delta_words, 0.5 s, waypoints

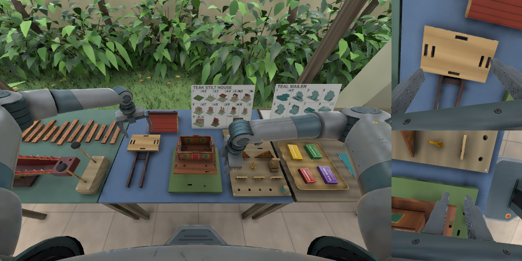R 147 625 295, -1 100 0, 0 0 -100, 29. L -331 649 526, 0 100 0, 94 0 34, 128. Base. Head 0 50. Camera 1550, 0 77 64, 100 0 0

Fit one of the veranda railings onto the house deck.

R right 100 down 91 near 3 tipaway 0 open 3 L right 1 B500500500
